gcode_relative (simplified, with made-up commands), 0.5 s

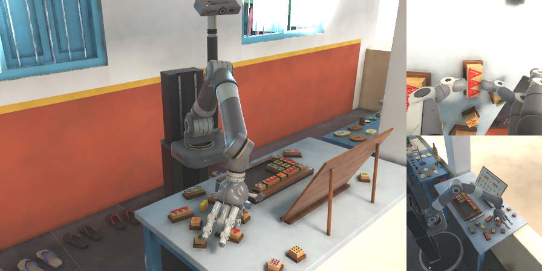R 675 -245 906, 12 -20 -97, 48 -85 23, 25, tips 0 -25 158, 30 119 162, 0 23 159, -30 119 162. Base. Camera 1534 -842 1652, -80 47 -36, 51 86 -2

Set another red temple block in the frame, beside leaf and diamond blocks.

G91 G1 X-5.0 Y6.5 Z38.2 A0.0 B0.0 C1.0 S9.5
M100 (thumb) 0.0 4.1 -1.4
M100 (index) 0.0 -5.9 4.3
M100 (middle) 0.0 -5.3 -1.0
M100 (ring) 0.0 -12.0 7.6
